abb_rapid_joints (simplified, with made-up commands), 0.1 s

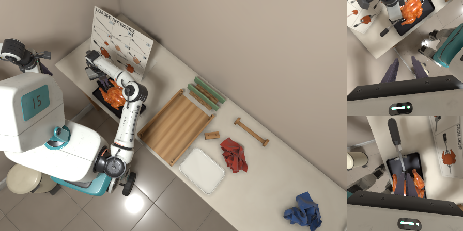R joints 109 -2 -112 73 -64 74 23, 470 55 127, 0 1 -100, 71 -71 -1, 7. L joints 129 52 -82 119 -53 108 25, 311 206 348, 9 0 -100, -76 -64 -7, 46. Torso joints 396. Base. Camera 14 -418 1286, 33 3 -94, 32 -94 9
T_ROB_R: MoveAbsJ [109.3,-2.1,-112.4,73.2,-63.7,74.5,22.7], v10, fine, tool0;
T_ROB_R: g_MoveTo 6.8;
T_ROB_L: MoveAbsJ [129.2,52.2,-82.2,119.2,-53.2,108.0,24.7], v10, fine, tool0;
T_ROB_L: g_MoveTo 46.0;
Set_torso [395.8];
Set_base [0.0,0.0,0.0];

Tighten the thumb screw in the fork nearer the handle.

T_ROB_R: MoveAbsJ [109.5,-2.2,-112.5,73.3,-64.0,74.3,23.0], v20, fine, tool0;
T_ROB_R: g_MoveTo 34.8;
Set_base [0.0,0.1,0.0];
